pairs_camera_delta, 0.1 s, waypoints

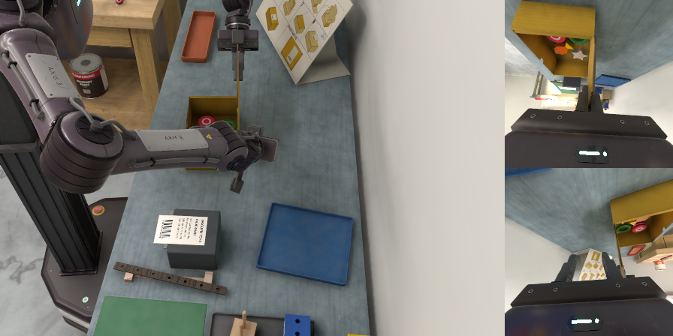R 19 -64 1166, 21 -15 97, -96 -22 17, 49. L -38 -249 1316, 1 100 0, 100 -1 1, 3. Base. Camera 1020, 2 -64 -77

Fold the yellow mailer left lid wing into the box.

R: position x=-30 y=-5 z=+3 rotation rx=+0.2 ry=+0.0 rz=+0.4 | L: position x=+0 y=+0 z=-1 rotation rx=+0.0 ry=-0.8 rz=-0.1 grip=-3 | base forward=+0 left=+0 turn_left=+0.0
